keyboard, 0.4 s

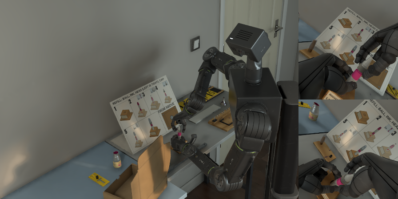R 87 1133 1690, 1 100 -4, -87 3 49, 31, tips 13 18 105, 20 61 105, 5 60 105, -8 34 55, -18 33 50. L 85 1177 1686, 19 23 96, 98 0 -19, 12, tips 13 -25 105, 20 -50 106, 6 -50 105, -8 -35 48, -18 -35 43. Base. Camera 1245, -3 49 87, 100 6 0

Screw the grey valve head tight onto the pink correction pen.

R> e1 L> x12
